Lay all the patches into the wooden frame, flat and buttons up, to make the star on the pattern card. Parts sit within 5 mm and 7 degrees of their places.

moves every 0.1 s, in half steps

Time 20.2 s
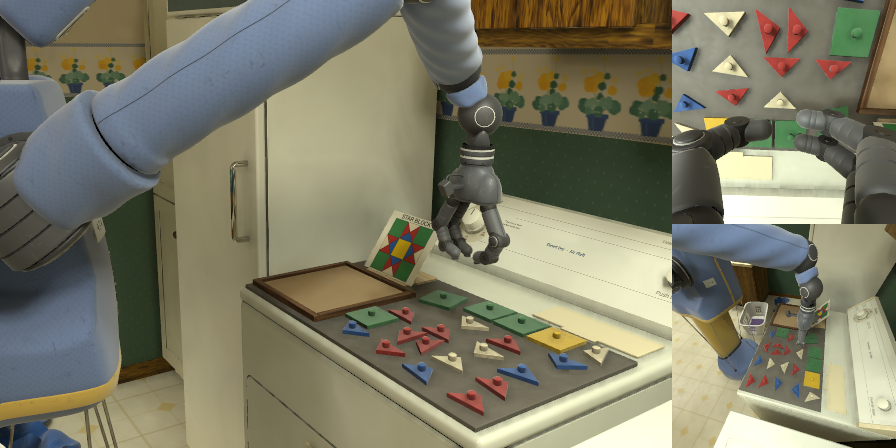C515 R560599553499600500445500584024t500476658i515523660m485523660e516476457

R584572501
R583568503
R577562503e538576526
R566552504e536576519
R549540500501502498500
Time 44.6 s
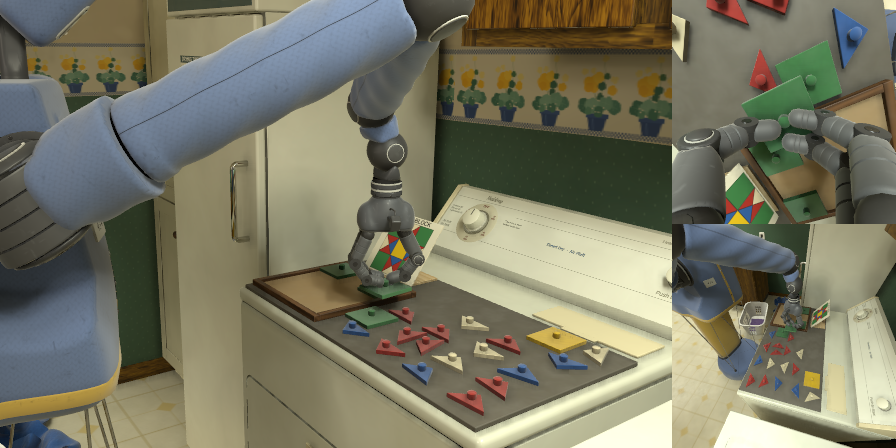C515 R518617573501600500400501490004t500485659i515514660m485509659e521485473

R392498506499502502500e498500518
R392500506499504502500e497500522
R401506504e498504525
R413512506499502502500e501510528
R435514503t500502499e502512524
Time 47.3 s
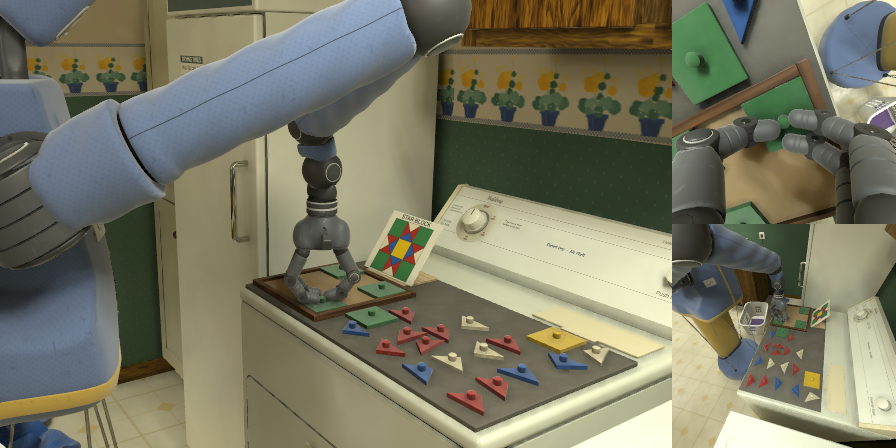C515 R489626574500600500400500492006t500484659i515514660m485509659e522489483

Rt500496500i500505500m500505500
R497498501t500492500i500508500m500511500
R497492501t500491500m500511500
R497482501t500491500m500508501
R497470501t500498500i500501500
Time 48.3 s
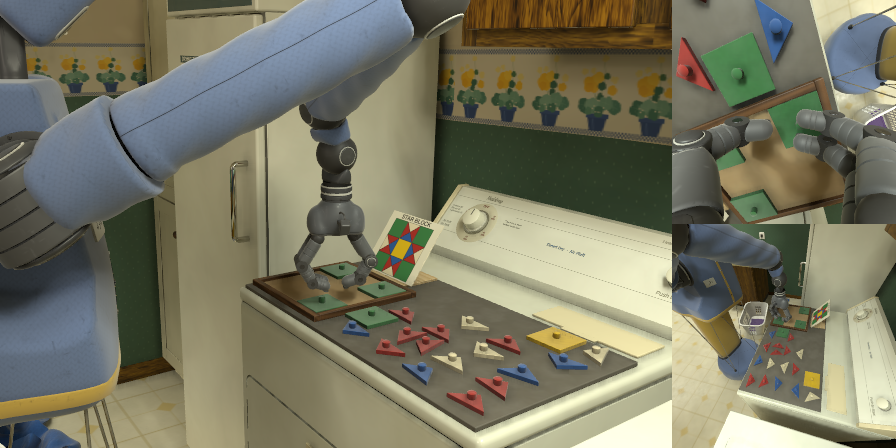C515 R498617570500600500401500483024t500476658i515523660m485522660e520484475

R576498458498480499500e506502445
R568512462501482498500e505506453
R551516473501486498500
R531514483501490498500
R515508494
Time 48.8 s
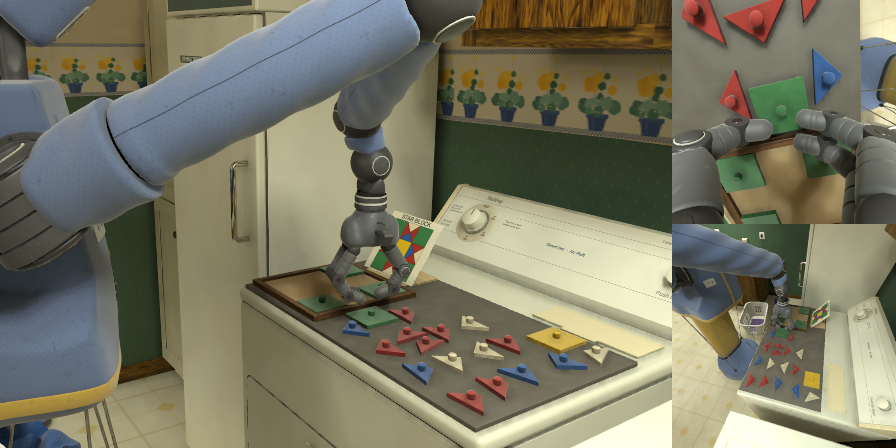C515 R513621562500600500404500471024t500476658i515522660m485522660e521485464

hold
R497498501498500499500
hold
hold
R497514501t500504500i500496500m500496500
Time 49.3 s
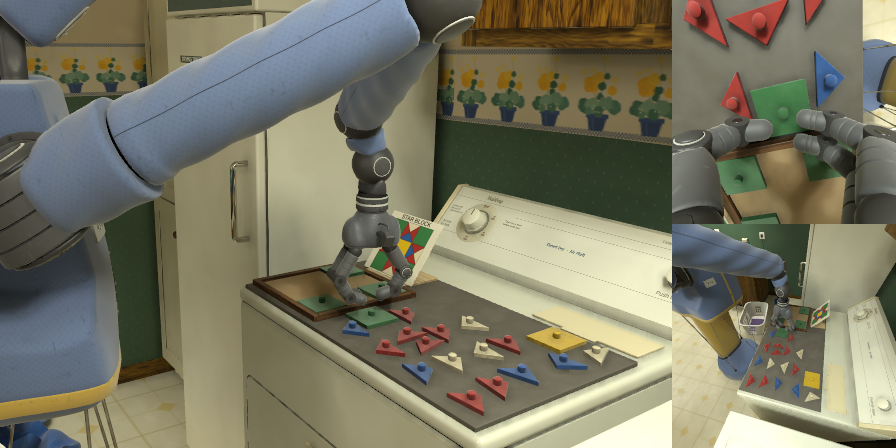C515 R513621562500600500404500471023t500476658i515522660m485522660e521485464

R497528501t500505500m500495500
R499532502i500495500m500495500
R499524502t500503500i500495500m500495500
R497512501t500503500i500495500m500495500
Rt500503500i500495500m500495500
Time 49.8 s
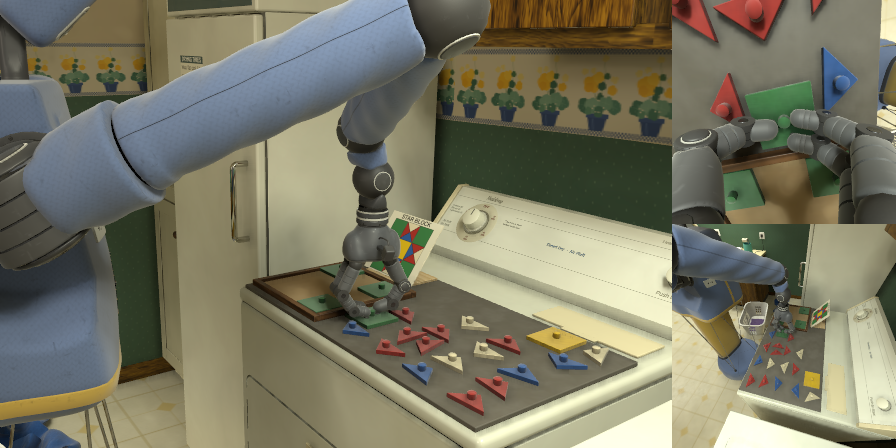C515 R513628562500600500404500471010t500482659i515515660m485514660e524490466

Rt500504500i500495500m500495500
R497498501t500504500i500495500m500495500
Rt500499500i500501500m500495500
Rt500500499i500499499m500500499
Rt500502498i500497498m500500499
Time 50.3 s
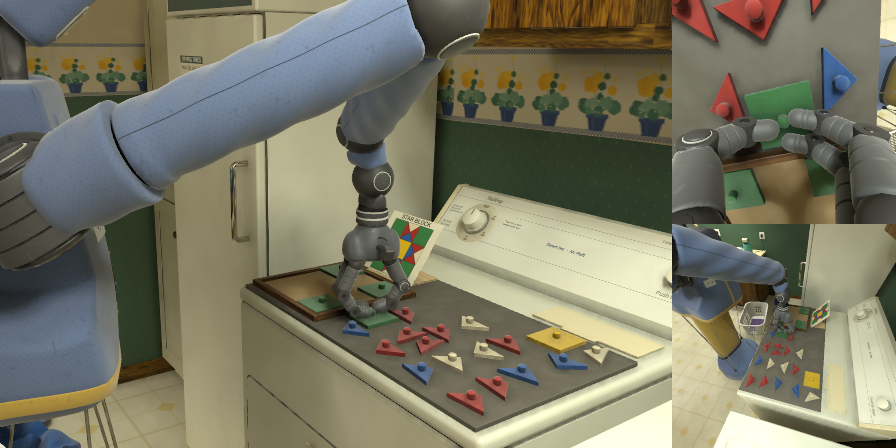C515 R513628562500600500404500471005t500483659i515514660m485509659e524490466

R497498501
R497490501t500503499
R497480501
R496468501m500499500
R492460504e488476492
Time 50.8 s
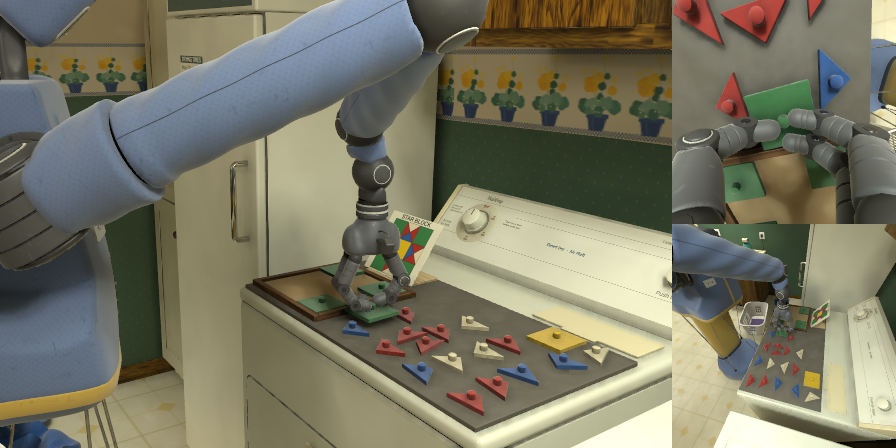C515 R513623562500600500404500471004t500484658i515513660m485509659e523488465

R482460515
R468468531
R449476550
R436482565500502500500e491490564
R425488572e488494578
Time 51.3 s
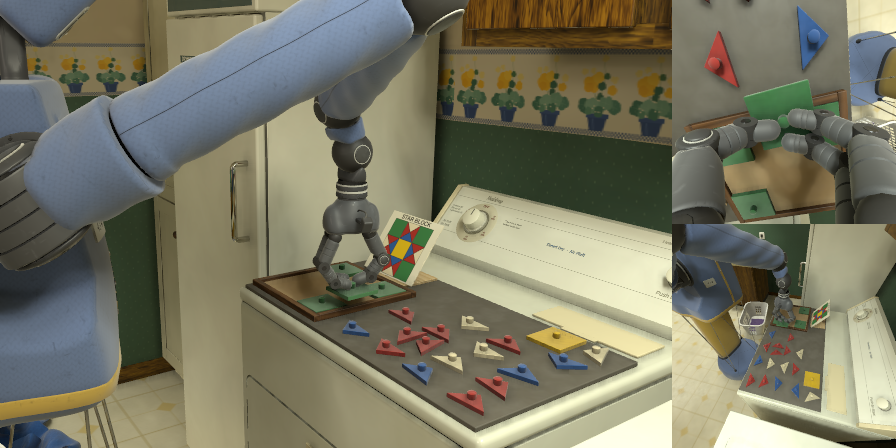C515 R504617571500600500404500471004t500484658i515513660m485508659e520483474

R420494574500502500500e486500584
R419498576500504500500e486506586
R419498576e483508587
R419498578502502501500e481508587
R419500576502502501500e479512586
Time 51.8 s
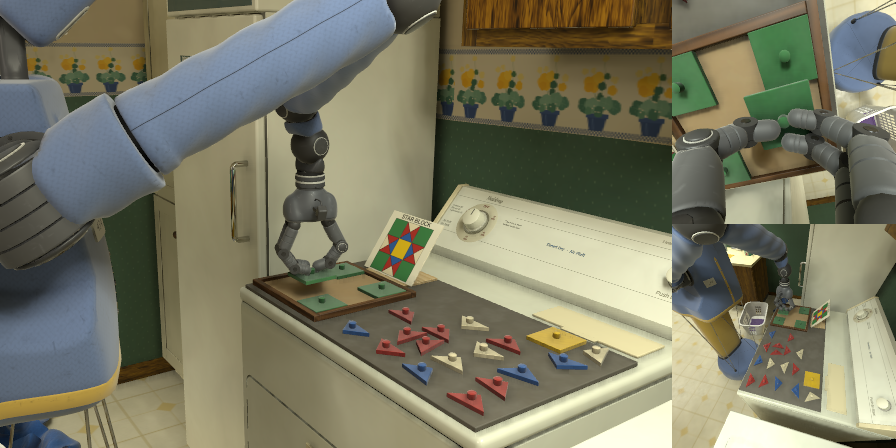C515 R481616593501600500404501474004t500484658i515513660m485508659e514482498

R427504570e479514581
R435512560500502500500e479518573
R451514545e486518554
R469512530502502501500e492516535
R484504516
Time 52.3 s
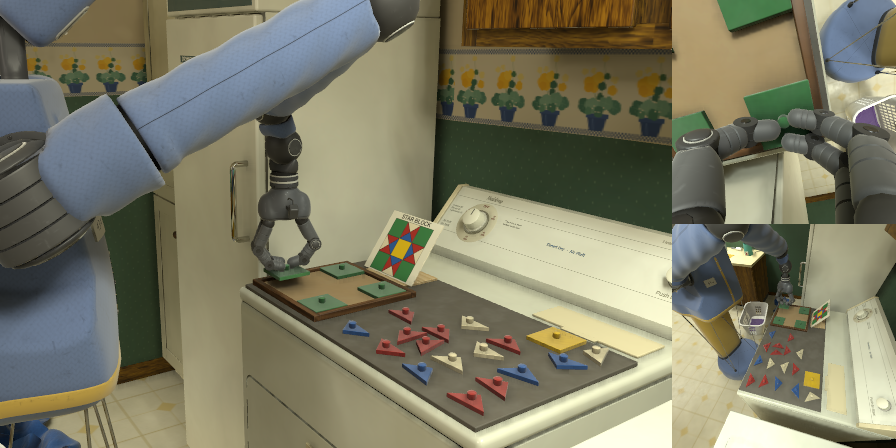C515 R469620606501600500403501476004t500484658i515513660m485508659e509485515

hold
hold
R498498499
hold
hold
R497508501
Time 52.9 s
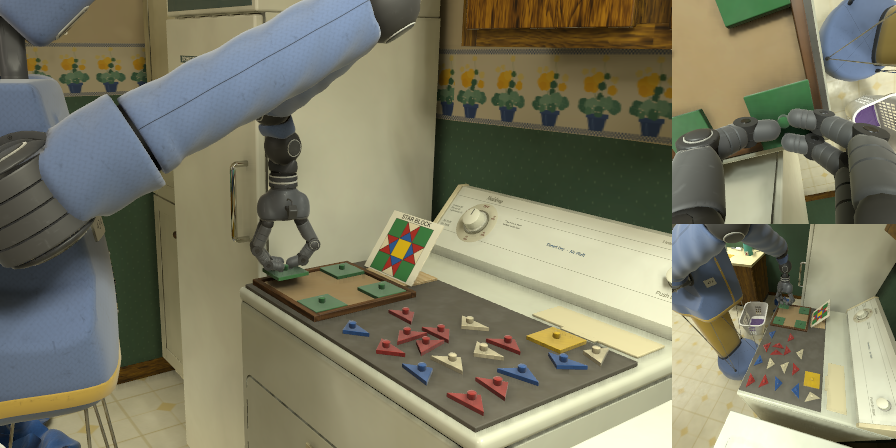C515 R469620606500600500403500476004t500484658i515513660m485508659e509486515

R497518501500498500500
R497524503
R497520503500498500500
R497514501
R498508499
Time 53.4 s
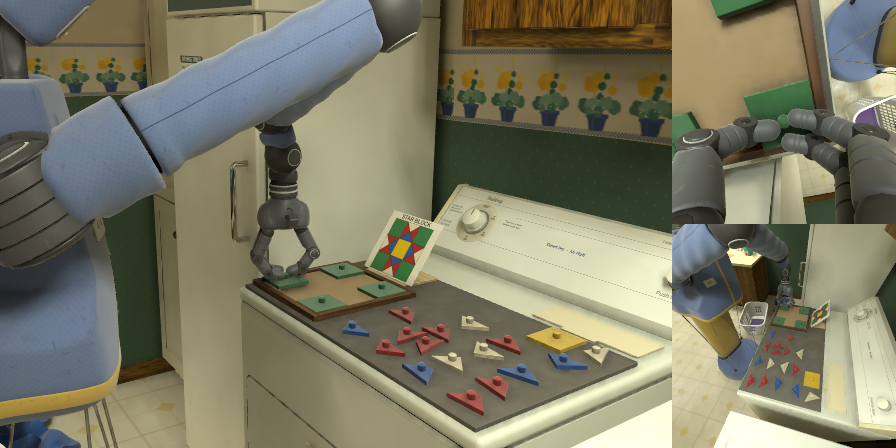C515 R468625606500600500403500474004t500484658i515513660m485508659e510489517

R496504501
R493502502
R493500502
R493500502
hold
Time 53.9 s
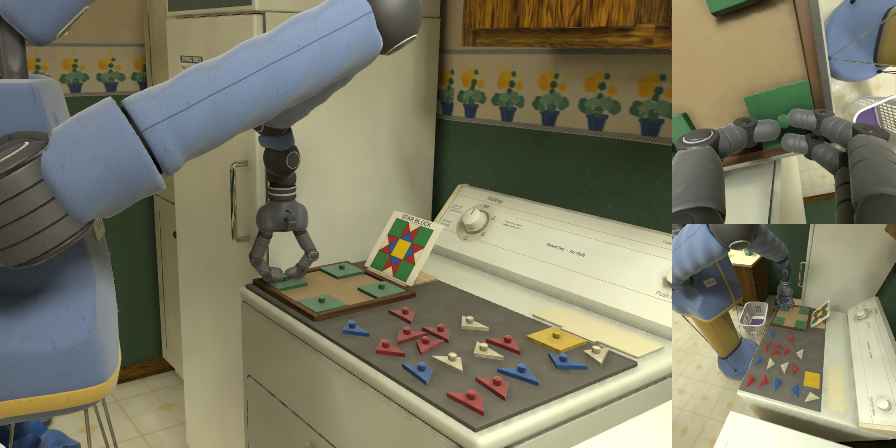C515 R468626606500600500403500474004t500484658i515513660m485508659e511490518

hold
hold
R497500501t500501500i500498500
R497502501t500500499i500499500
Rt500498500i500502500m500502500
Rt500497500i500503500m500503500
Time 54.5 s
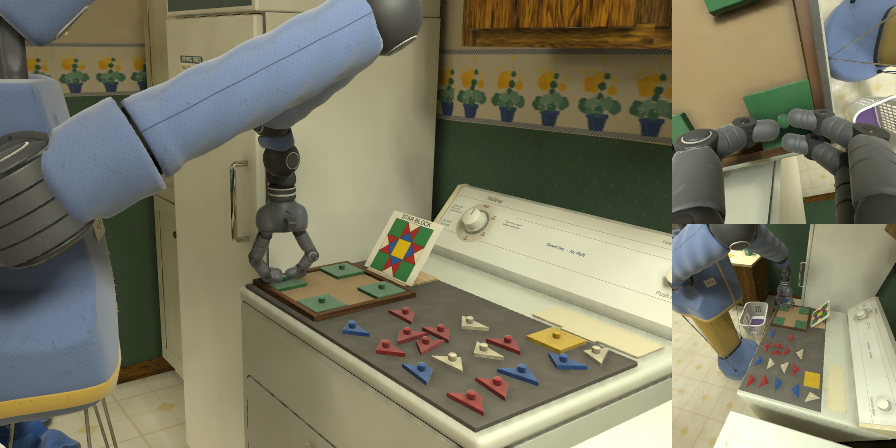C515 R468626606500600500403500474006t500483658i515514660m485509659e511490518

Rt500496500i500505500m500505500
R497498501t500492500i500509500m500511500
R497490501t500492500i500510500m500511500
R497482501t500496501i500509501m500509501
R497470501i500502500
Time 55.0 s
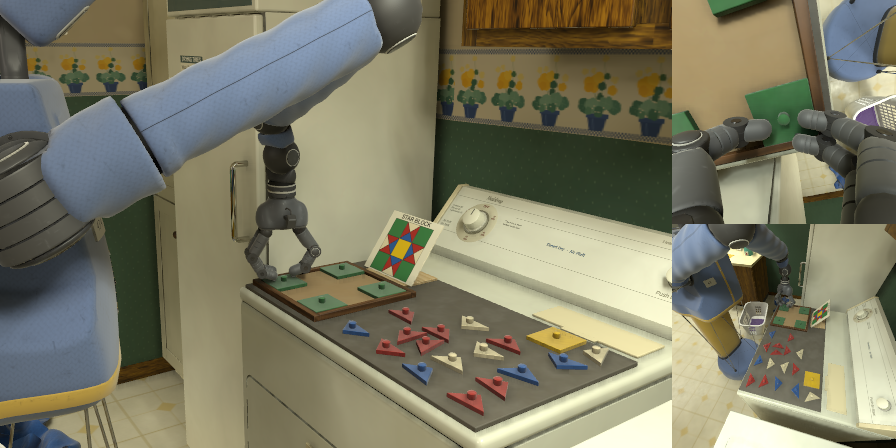C515 R468625606500600500403500474025t500475658i515524660m485521659e510489518

R501464498t500501500i500499500
R515466488498498499500
R533474477e503478465
R558480465500496500500i500499500
R577484452500494500500
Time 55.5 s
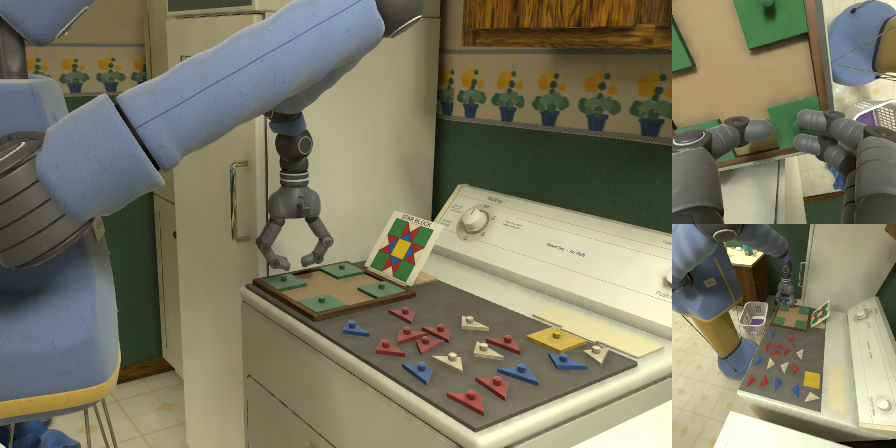C515 R477617600500600500404500472025t500476658i515523660m485522660e511484509

R591490442500494500500
R596496442500494500500
R596498442498494499500e521498425
R595498444499494497500e516494429
R593498445499494497500e515498431
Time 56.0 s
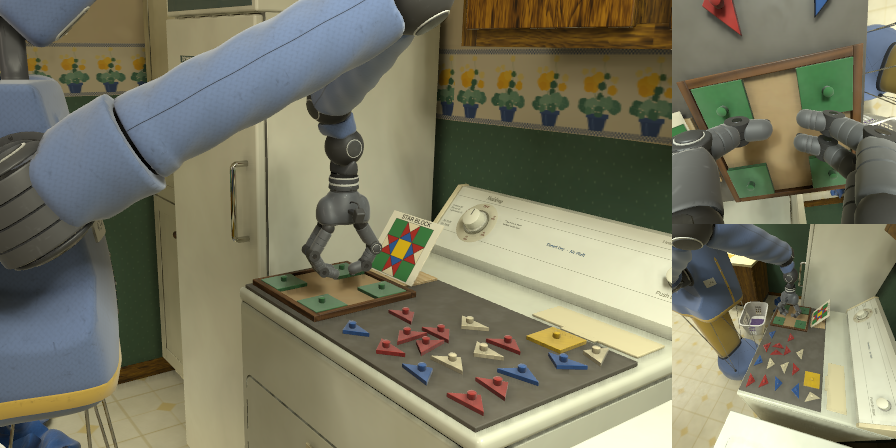C515 R502617585500600500406500466024t500476658i515523660m485522660e517483488

R596498442499494497500e515502431
R596498442500494500500e514504435
R596498442500492500500e511504436
R596498442499494497500e509506442
R595498444499494497500e507506448
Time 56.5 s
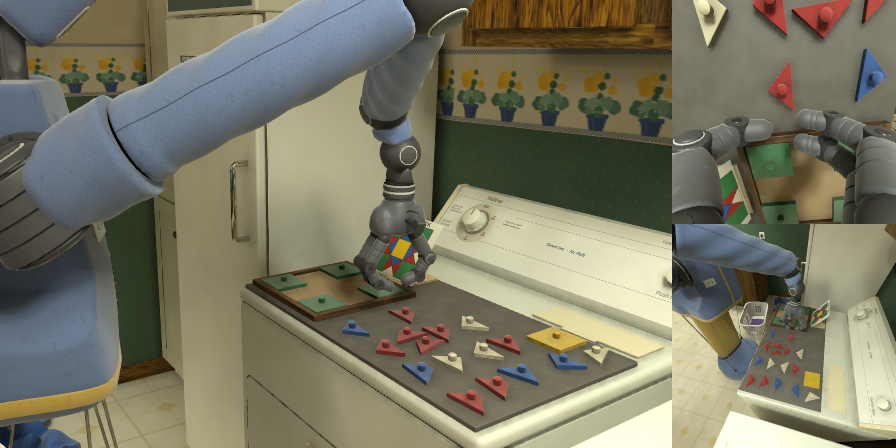C515 R528617569500600500408500461024t500476658i515523660m485522660e520483470

R595496444499494497500e506504451
R596498442499494497500e505506455
R596498442499494497500e505508460
R595498444500494500500e507514460
R595496444500494500500e517536455
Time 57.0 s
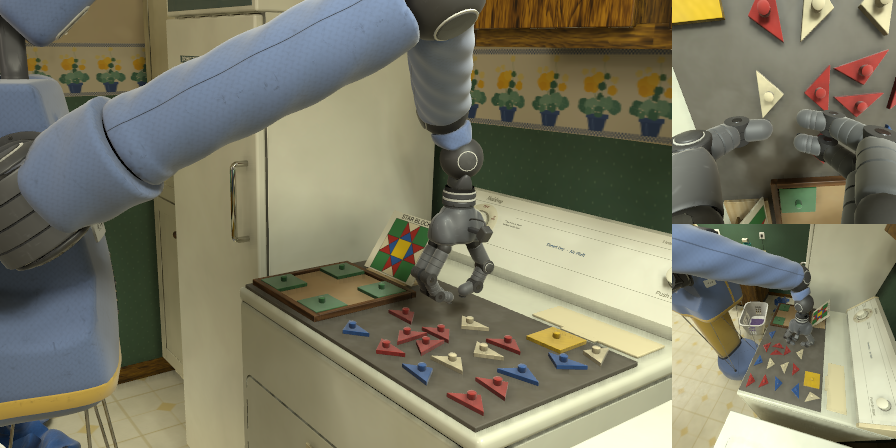C515 R554617553499600500410499456024t500476658i515523660m485522660e521484458

R596498442499494497500e519540458
R596498442499494497500e519544462
R595498444499494497500e519544468
R596498442499494497500
R595496444499492497500
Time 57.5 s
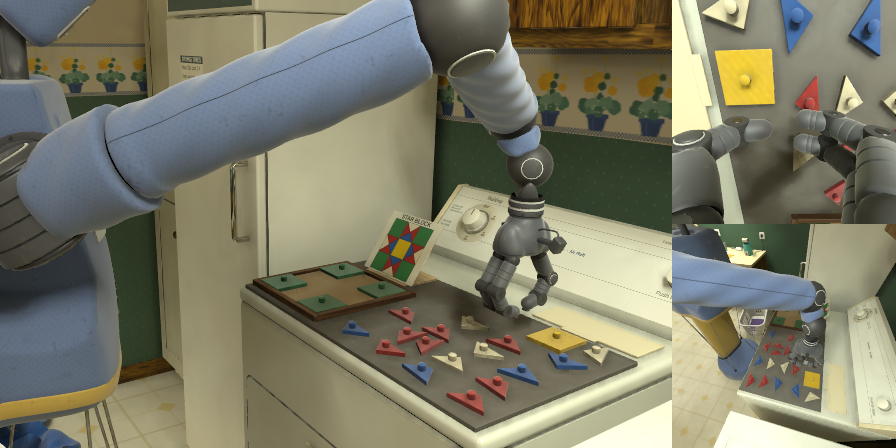C515 R580617537500600500413500450024t500476658i515523660m485522660e525494448

R595498444499492497500
R595498444499494497500
R588506447499496497500e517542499
R577514454501496498500e519548500
R556520464499496497500e515536507
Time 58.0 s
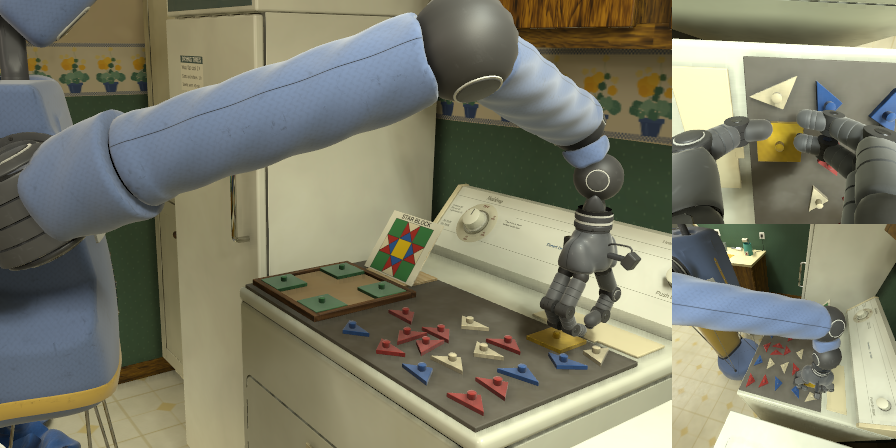C515 R603620523499600500416499446024t500476658i515523660m485522660e528501446

R537512479e511524512
R513504494499498497500e507514511
R500500500
hold
hold
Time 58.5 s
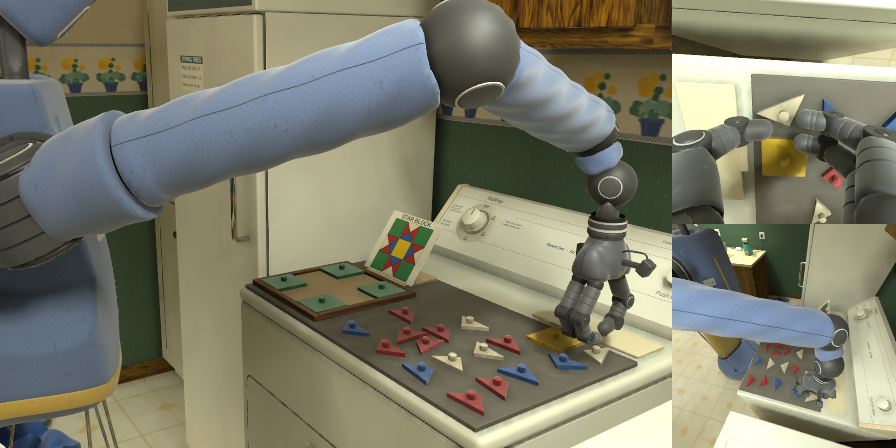C515 R606621521500600499417500445024t500476658i515523660m485522660e529502447

R497514503t500504500i500496500m500496500
R494528504500502500500t500505500i500495500m500495500
R494532506m500495500
R494522504t500503500i500495500m500495500
R495512503t500503500i500495500m500495500
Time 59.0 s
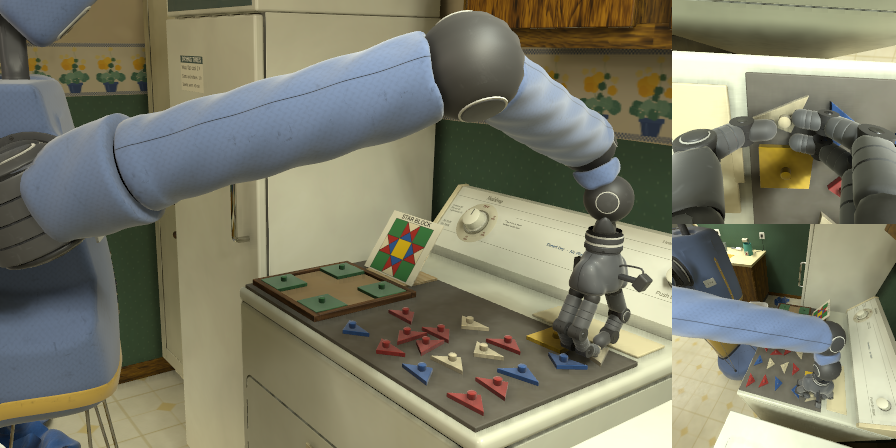C515 R606627522500600499416500445014t500480658i515517660m485517660e530506448

Rt500503500i500495500m500495500
Rt500503500i500495500m500495500
Rt500504500i500501500m500495500
Rt500499500i500501500m500495500
Rt500499500i500499500m500500499
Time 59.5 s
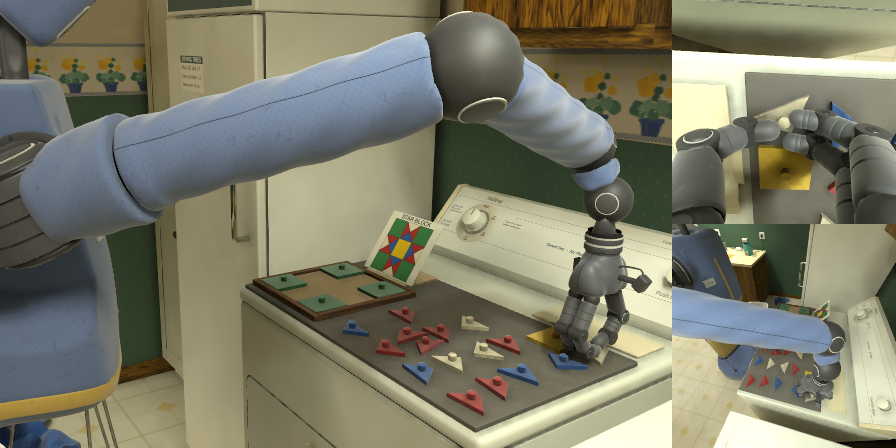C515 R606628522500600499416500445006t500484658i515515660m485509660e530506447

Rt500501499i500497499m500500499
R497496501t500502499i500497499m500500499
R497490501t500503499i500497499
R497480501
R497466501
R493456502i500497499m500499500
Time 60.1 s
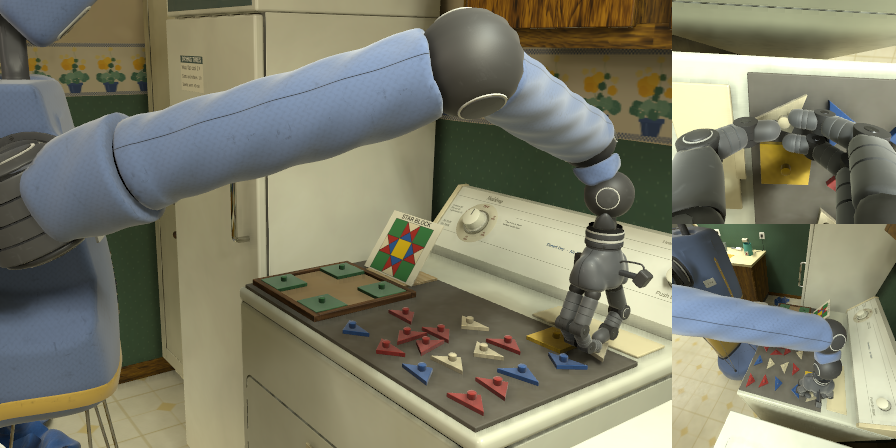C515 R606625522500600499416500445005t500484658i515514660m485509659e529505447

R477458511500502500500
R458466524500506500500
R436476539500510500500
R418482548500512500500
R405488556500512500500e497492503
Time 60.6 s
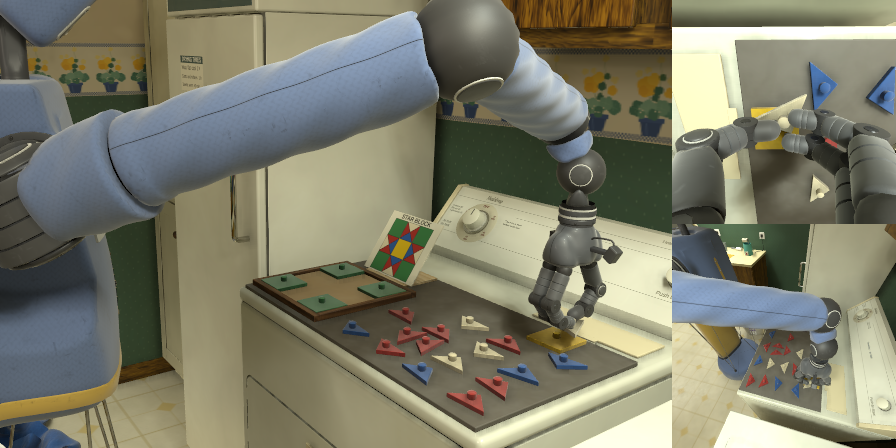C515 R594617529501600500413501451004t500484658i515514660m485508659e527500445

R400492559499514502500e499494510
R397496560499516502500e501498515
R397498560499516502500
R397498560501514503500
R397496560501514503500
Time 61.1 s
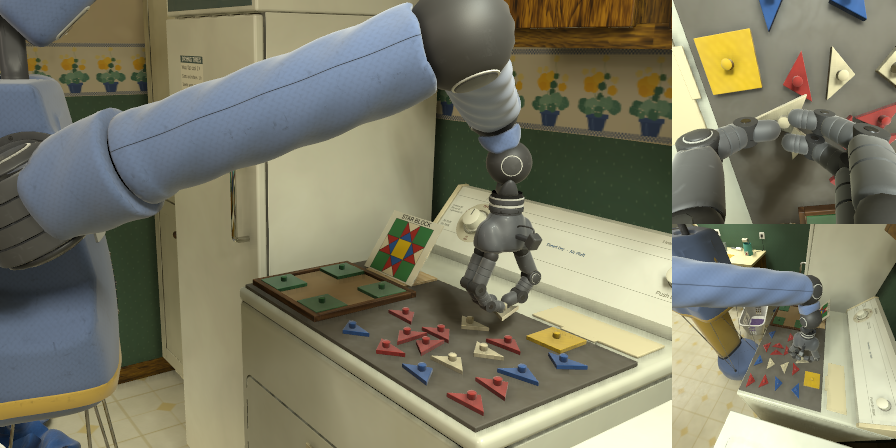C515 R568617544501600499407500463004t500484658i515514660m485508659e527498448

R398496558500514500500
R397498560500514500500e503502535
R397498560501516503500e502500539
R399498561501516503500
R400498559499514502500
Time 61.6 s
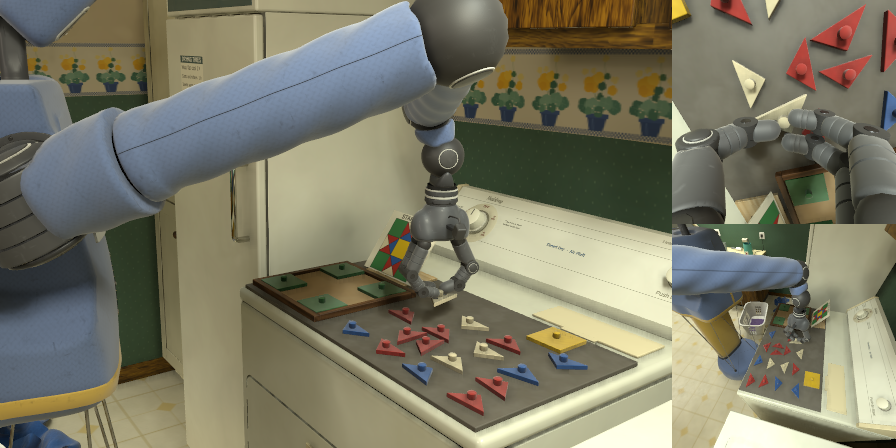C515 R542617560501600500403501476004t500484658i515514660m485508659e527497457

R397498560499514502500e495486558
R397498560501514503500e485468563
R398498558502514501500e487478563
R405504554500514500500e495500559
R418512548501512503500e500516555
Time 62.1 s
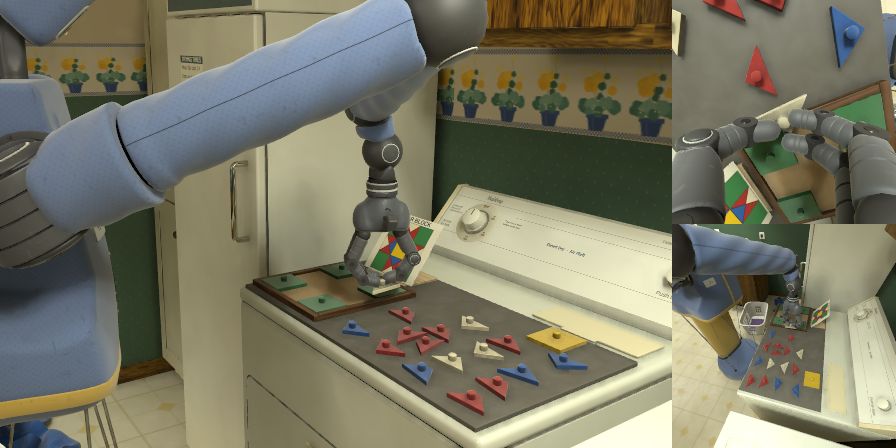C515 R516617575501600499401501489004t500484658i515513660m485508659e525493474

R441514537501508503500
R460510524501506503500
R477506511
hold
hold
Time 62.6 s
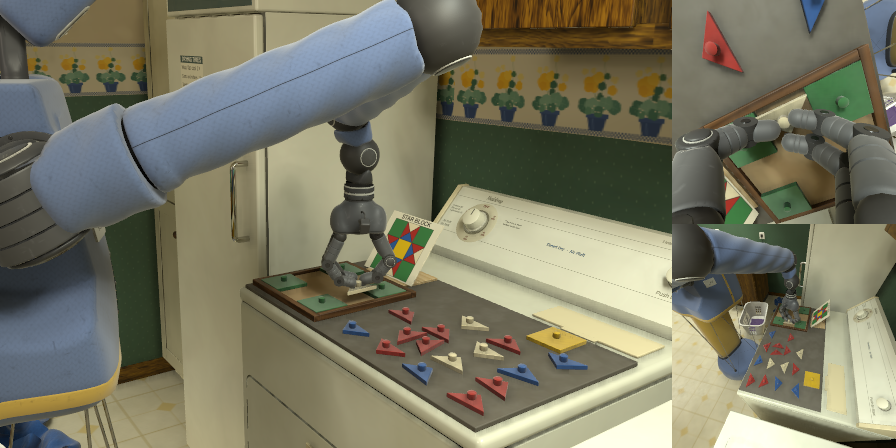C515 R507620581500600500400500494004t500484658i515513660m485508659e525495480

hold
R497508501
R497518501
R499522502
R499518502
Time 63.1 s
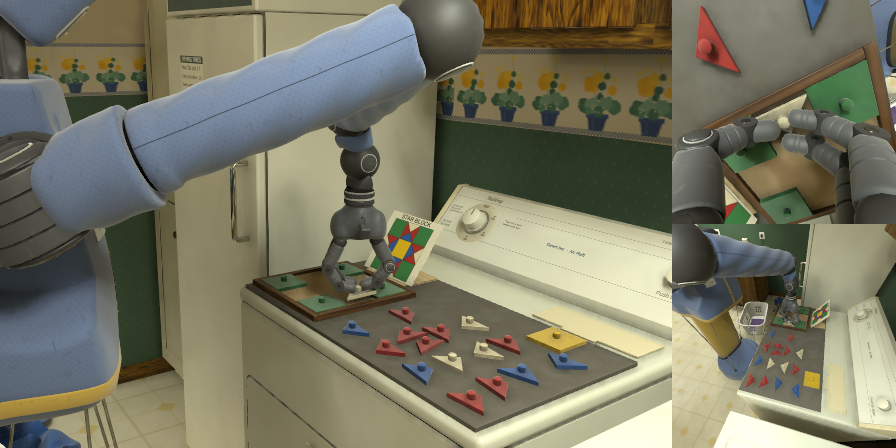C515 R507623581500600500400500493004t500484658i515513660m485508659e526497481

R497512501
R498508499
hold
R501502498
R501500498
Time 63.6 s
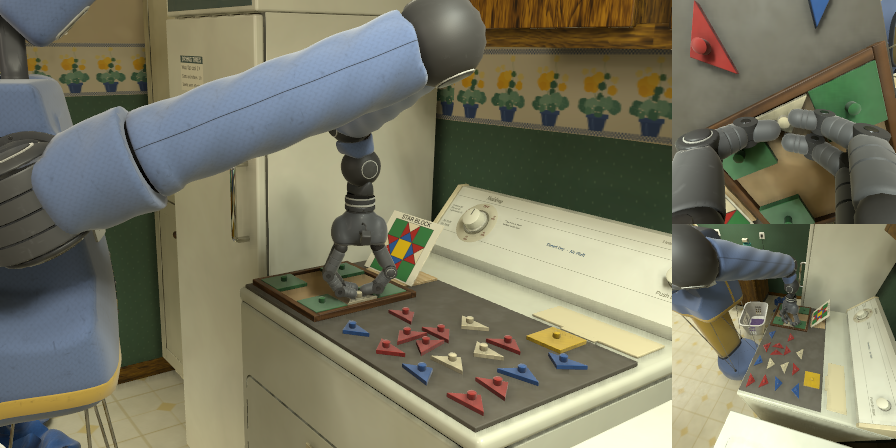C515 R508626581500600500400500493004t500484658i515513660m485508659e527499481

hold
Ri500496498
R497498501
hold
hold
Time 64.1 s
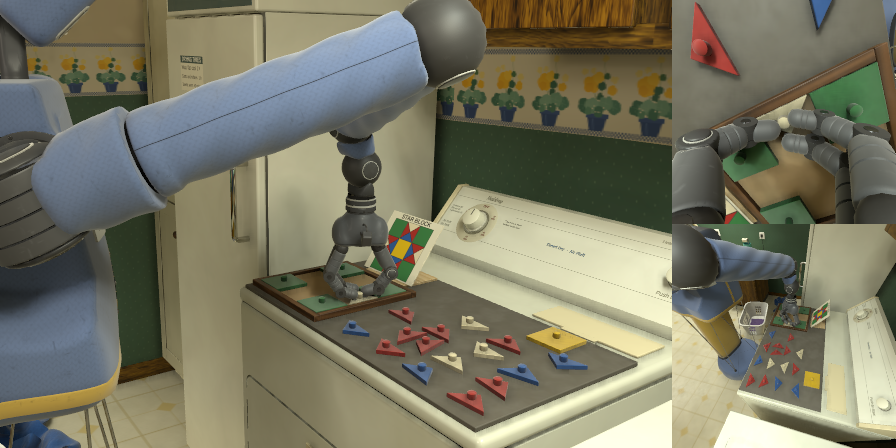C515 R508626580500600500400500493004t500484658i515513660m485508659e527499481

R497500501t500501500i500498499
Rt500499500i500499500
R497500501t500498500i500502500m500502500
Rt500497500i500503500m500503500
Rt500496500i500504500m500505500
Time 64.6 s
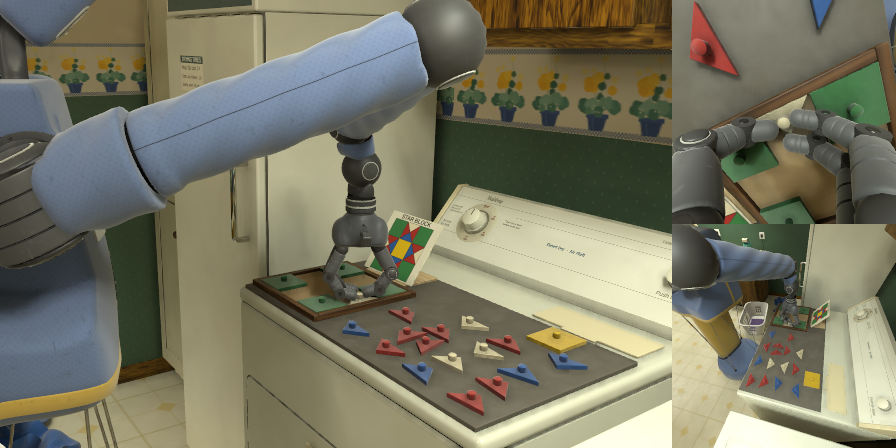C515 R508626580500600500400500493008t500482658i515515660m485510659e527499481

Rt500492500i500509500m500511500
R497492501t500492501i500509500m500511501
R497482501t500493501
R497470501t500499500i500501500
R499462497
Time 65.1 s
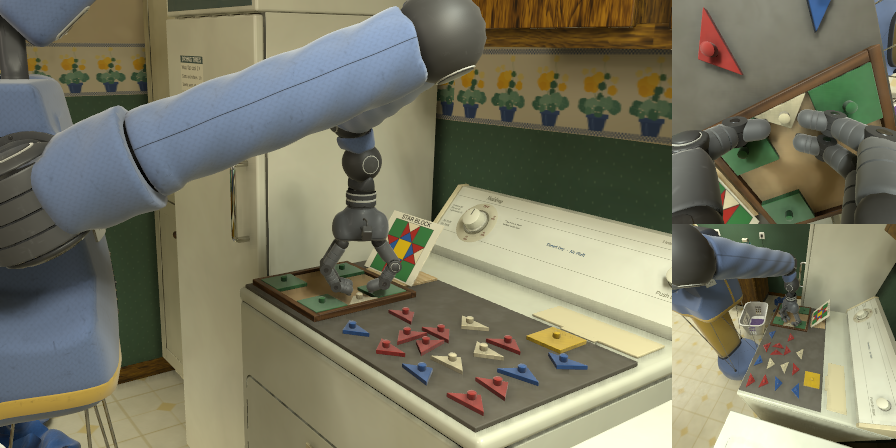C515 R508622580500600500400500493026t500474659i515524660m485522660e526498480

R506466483t500502499e493476477
R519474464t500502500
R531480439500498500500
R542484419
R548490409
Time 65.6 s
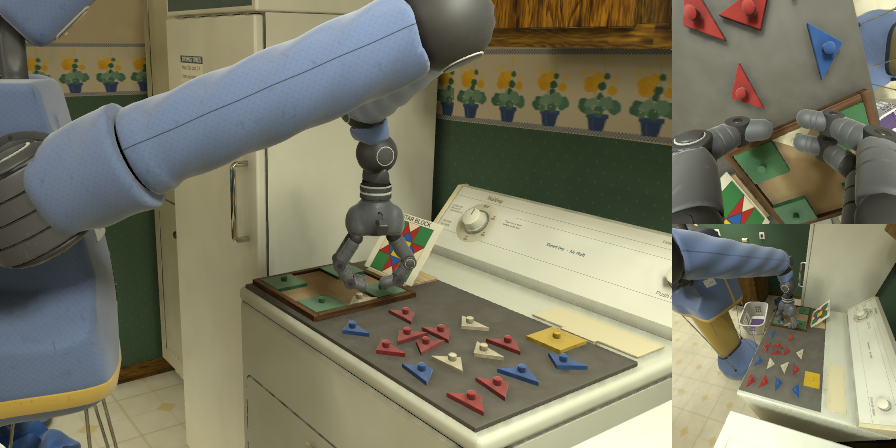C515 R516617566500600500400500493024t500476658i515523660m485522660e526494466

R551496405498500499500e501502405
R552498404e494496405
R549498405499498497500
R550498403
R552498404
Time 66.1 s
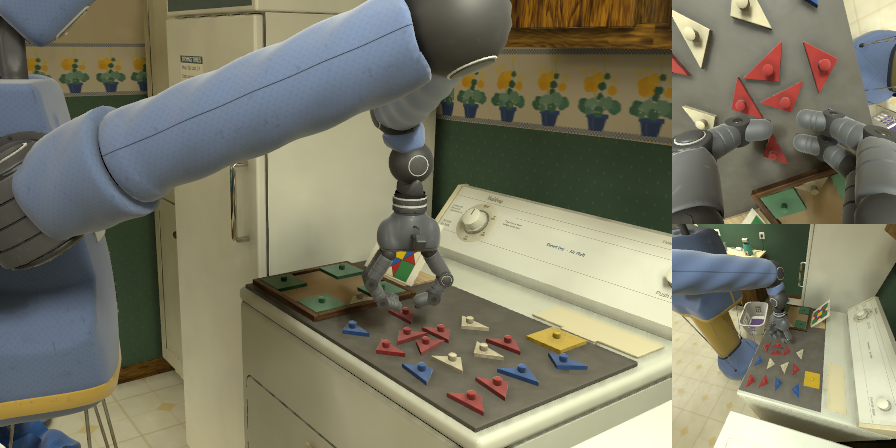C515 R528617543500600500400501492024t500476658i515523660m485522660e524494439

R552498402e485510408
R551498405e482508411
R547506412e483512425
R541514423498498499500
R530518443
